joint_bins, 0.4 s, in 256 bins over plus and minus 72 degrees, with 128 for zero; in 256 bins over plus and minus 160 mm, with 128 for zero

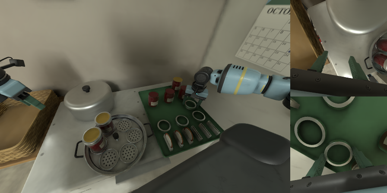R joints 109 76 -97 99 87 -78 -110, 457 -477 30, 1 0 -100, 73 69 1, 71. L joints 139 38 -115 80 -69 76 -6, 606 255 204, 13 -11 -99, -67 -74 -1, 58. Torso joints 431. Base. Camera 177 -34 496, 67 -30 -68, -41 -91 0

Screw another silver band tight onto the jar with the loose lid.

146 129 133 128 136 106 122 141 128 128 128 128 128 128 128 134 129 128 128 128
